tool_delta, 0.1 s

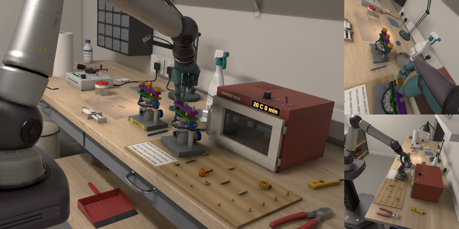R 41 293 1088, -1 100 -1, 19 1 98, 17, tips 14 31 124, 24 63 125, 6 63 125, -10 42 56, -22 42 51. Base. Camera 456, 2 31 95, 100 -7 0

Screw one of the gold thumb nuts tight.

R500500500499500538485t501511497i499495498m500495498r500500500l500500500 B500500500
